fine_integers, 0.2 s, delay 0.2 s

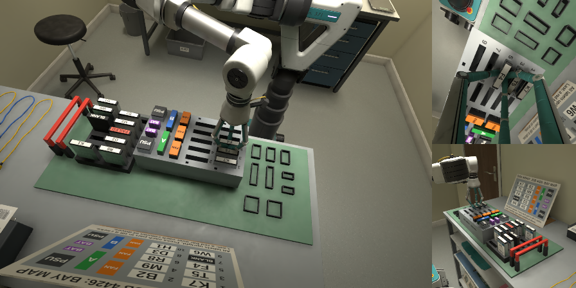R 466 -216 939, 2 3 -100, 100 -3 1, 6, tips 0 -17 198, 4 4 196, -4 5 196. Base. Camera 870 -250 1538, -56 -1 -83, -16 98 10
46617,-21570,93915,-22455,-21825,-480,632,0,-1668,19797,376,450,19608,-401,464,19584,0,0,0

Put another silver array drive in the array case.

46459,-21627,92120,-22410,-21760,-342,6658,0,3122,17487,-3944,-2261,16386,3828,-2247,16465,-22,-11,2
